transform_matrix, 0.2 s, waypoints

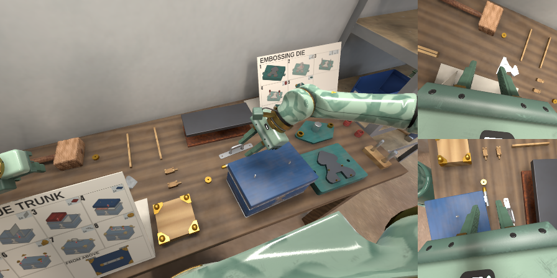R 401 -260 1005, 15 52 -84, 98 3 20, 34. L 475 312 1072, 49 5 -87, 10 -99 0, 44. Base. Camera 100 -26 1502, 59 -21 -78, -34 -94 0
right matrix: -0.127 0.980 0.152 0.401 0.852 0.029 0.523 -0.260 0.509 0.196 -0.838 1.005; gripper: 0.034
left matrix: 0.867 0.102 0.487 0.475 0.089 -0.995 0.051 0.312 0.489 -0.001 -0.872 1.072; gripper: 0.044
base: 0.000 0.000 0.000

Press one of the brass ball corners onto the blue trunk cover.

right matrix: -0.104 0.986 0.132 0.396 0.842 0.017 0.539 -0.195 0.529 0.167 -0.832 1.005
left matrix: 0.867 0.102 0.487 0.475 0.089 -0.995 0.050 0.312 0.490 0.000 -0.872 1.072
